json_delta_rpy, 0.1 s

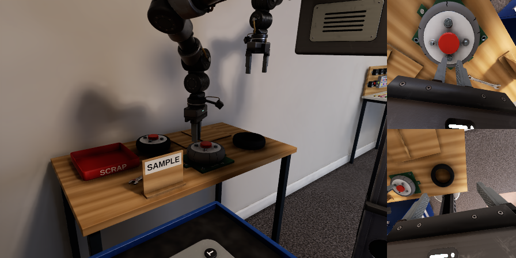R 440 -300 1170, 0 0 -100, -19 -98 0, 110. L 493 67 937, 0 0 -100, -28 96 0, 21. Base. Camera -58 769 1255, 60 -74 -30, -78 -63 1

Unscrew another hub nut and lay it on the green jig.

{"left": {"position": {"x": 1.2, "y": -1.0, "z": -0.2}, "rotation": {"roll": 0.0, "pitch": 0.0, "yaw": -1.5}}}
